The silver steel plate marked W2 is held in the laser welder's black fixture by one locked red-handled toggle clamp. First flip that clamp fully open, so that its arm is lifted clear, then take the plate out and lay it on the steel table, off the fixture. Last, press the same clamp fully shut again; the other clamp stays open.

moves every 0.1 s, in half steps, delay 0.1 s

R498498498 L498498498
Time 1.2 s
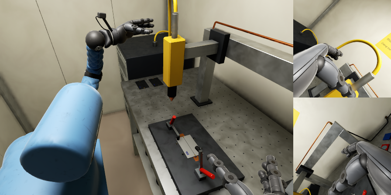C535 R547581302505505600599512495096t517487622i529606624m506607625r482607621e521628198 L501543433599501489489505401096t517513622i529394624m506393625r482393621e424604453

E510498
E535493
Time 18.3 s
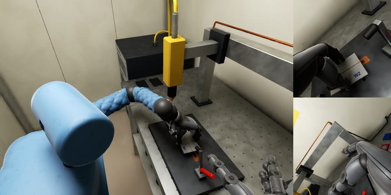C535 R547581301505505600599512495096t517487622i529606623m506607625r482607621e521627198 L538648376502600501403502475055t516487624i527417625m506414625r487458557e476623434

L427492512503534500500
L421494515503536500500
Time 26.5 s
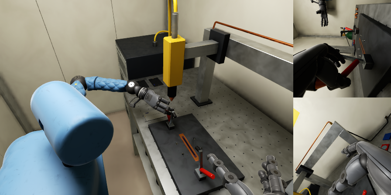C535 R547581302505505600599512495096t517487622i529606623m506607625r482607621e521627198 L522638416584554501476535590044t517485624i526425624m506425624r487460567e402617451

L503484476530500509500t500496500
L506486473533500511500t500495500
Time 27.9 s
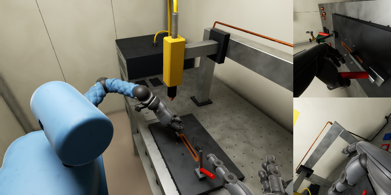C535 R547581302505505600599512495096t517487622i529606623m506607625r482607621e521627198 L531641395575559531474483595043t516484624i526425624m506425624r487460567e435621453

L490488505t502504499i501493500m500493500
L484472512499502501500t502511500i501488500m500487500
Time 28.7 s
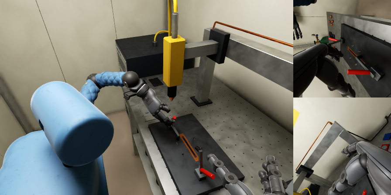C535 R547581302505505600599512495096t517487622i529606623m506607625r482607621e521628198 L515627398572565525477488597096t517511622i529396624m506395625r487460567e424616454

L428458513490496502500
L438462514493496499500
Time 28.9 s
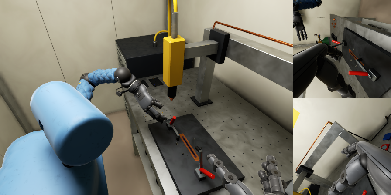C535 R547581302505505600599512495096t517487622i529606623m506607625r482607621e521628198 L507622399570567523476491597096t517513622i529394624m506394625r487460567e415614454

L455472513496496499500
L471480508497498500500
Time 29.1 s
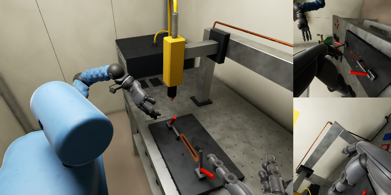C535 R547581302505505600599512495096t517487622i529606623m506607625r482607621e521628198 L501619400571567523475494597096t517513622i529394623m506393625r487460567e407613452

L485488505
hold
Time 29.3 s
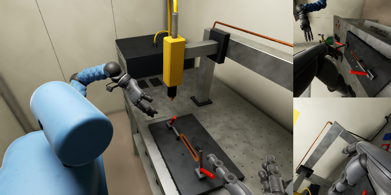C535 R547581302505505600599512495096t517487622i529606623m506607625r482607621e521628198 L498617401570567523474495596096t517513622i529394623m506393625r487460567e403612451

hold
hold
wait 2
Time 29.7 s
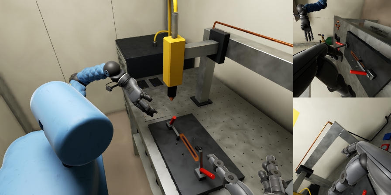C535 R547581302505505600599512495096t517487622i529606623m506607625r482607621e521628198 L498617401570567523474495596096t517513622i529394623m506393625r487460567e402612451

hold
L500498500
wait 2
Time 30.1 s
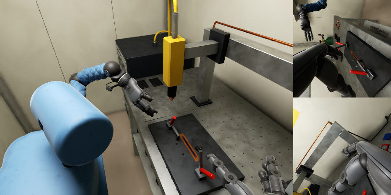C535 R547581302505505600599512495096t517487622i529606623m506607625r482607621e521628198 L499617402570567523474495596096t517513622i529394623m506393625r487460567e403612451

hold
L496498499
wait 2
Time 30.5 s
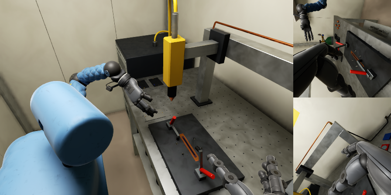C535 R547581302505505600599512495096t517487622i529606623m506607625r482607621e521628198 L498617401570568523474495596096t517513622i529394623m506393625r487460567e402612451

hold
hold
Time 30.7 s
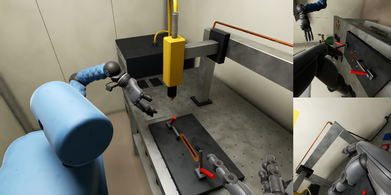C535 R547581302505505600599512495096t517487622i529606623m506607625r482607621e521628198 L498617401570567523474495596096t517513622i529394623m506393625r487460567e402612451

hold
hold
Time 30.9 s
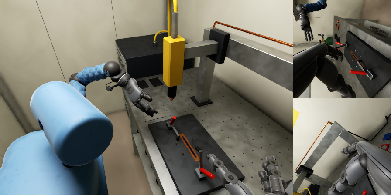C535 R547581302505505600599512495096t517487622i529606623m506607625r482607621e521628198 L498617401570567523474495596096t517513622i529394623m506393625r487460567e402612451

hold
hold
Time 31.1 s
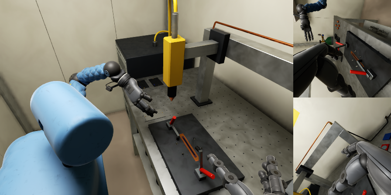C535 R547581302505505600599512495096t517487622i529606623m506607625r482607621e521628198 L498617401570567523474495596096t517513622i529394623m506393625r487460567e402612451

L499498499
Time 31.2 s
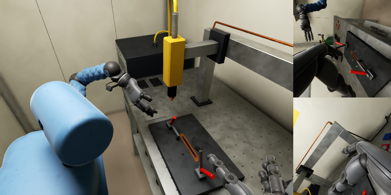C535 R547581302505505600599512495096t517487622i529606623m506607625r482607621e521628198 L498617401570567523474495596096t517513622i529394623m506393625r487460567e402612451

done
